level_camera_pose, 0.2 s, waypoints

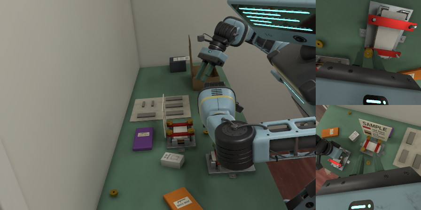R 128 438 1135, -55 76 -34, -53 0 85, 26. L 149 621 928, 0 100 0, -12 0 -99, 24. Base. Camera 1506, -5 43 90, 99 11 0
R532609534445576466447500585026 L537655482500600500488500401024 B500500500

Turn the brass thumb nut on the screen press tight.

L537655482500600500466500406014
